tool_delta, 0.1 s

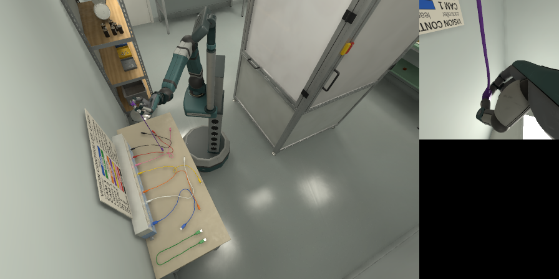R -327 614 575, -67 -66 -35, 42 5 -91, 4, tips 19 32 107, 18 59 109, 7 45 62. Base. Camera 1283, 1 84 54, 100 -1 0

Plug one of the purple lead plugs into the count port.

R504527503497501501496t500513492i502487493m500500500 B500500500
